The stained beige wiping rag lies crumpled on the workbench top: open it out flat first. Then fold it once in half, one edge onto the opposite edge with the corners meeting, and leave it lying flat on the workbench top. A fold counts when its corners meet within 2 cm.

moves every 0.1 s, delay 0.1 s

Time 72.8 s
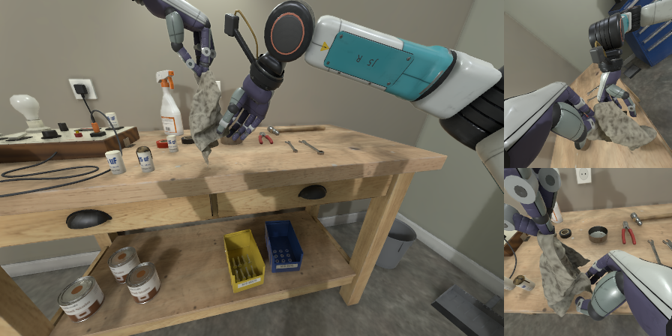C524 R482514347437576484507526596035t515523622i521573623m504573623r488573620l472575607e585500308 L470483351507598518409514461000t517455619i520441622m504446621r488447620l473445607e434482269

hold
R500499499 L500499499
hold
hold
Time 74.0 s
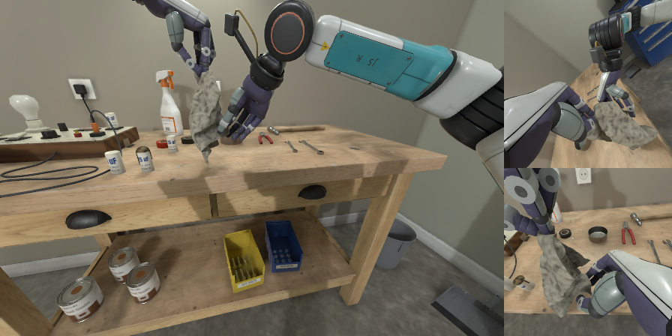C524 R482514347437576484507526596027t515527622i521570623m504568623r488567620l472567608e585500307 L470483351507598518409514461000t517455619i520441622m504446621r488447620l473445607e434482269

Rt500504500m500495500r500494500
R500499499t500504500i500496500m500495500r500494500
Rt500504500i500496500m500495500r500494500
R499500500t500504500i500496500m500495500r500494500
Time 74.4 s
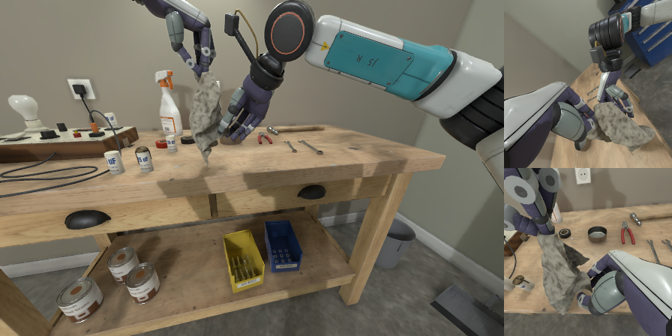C524 R482514347437576484507526596018t515531622i521566623m504562623r488559620l472570608e585500308 L470483351507598518409514461000t517455619i520441622m504446621r488447620l473445607e434482269

Rt500504500i500496499m500495500r500494500
Rt499504500i500496499m500495500l500505499
Rt499504500m500495500
R500499500t500504500i500499500m500495500
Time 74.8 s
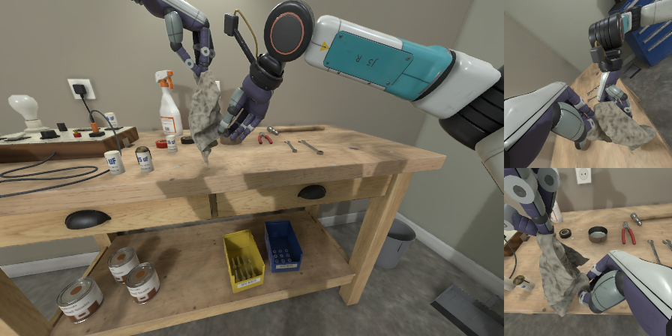C524 R482514347437576484506526596007t515536622i521560622m504556623r488552620l472571608e585500308 L470483351507598518409514461000t517455619i520441622m504446621r488447620l473445607e434482269

Rt500504500i500501500m500495500r500496500
R501499499t500504500m500495500
Rt500504500i500499500m500496500
Rt500505500i500500501
